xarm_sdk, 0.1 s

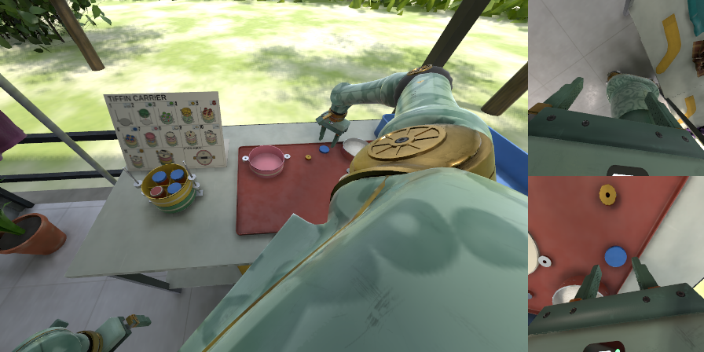R 291 -715 861, 0 1 -100, 99 -15 0, 55. L 343 218 769, 0 0 -100, 0 -100 0, 110. Base. Head -50 52. Camera 108 -58 1386, 40 -47 -78, -76 -65 0
right.set_servo_cartesian([291.5, -714.7, 860.6, 179.8, -0.3, 81.3])
right.set_gripper_position(423)
left.set_servo_cartesian([342.7, 217.8, 769.3, -180.0, 0.0, 0.0])
left.set_gripper_position(850)
base.move(0.0, 0.0, 0.0)
head.move(-49.6, 51.5)

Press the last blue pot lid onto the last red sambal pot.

right.set_servo_cartesian([291.1, -714.2, 840.1, 179.9, -0.3, 81.3])
left.set_servo_cartesian([342.9, 217.8, 769.1, -180.0, 0.0, 0.0])
base.move(0.1, 0.0, 0.0)
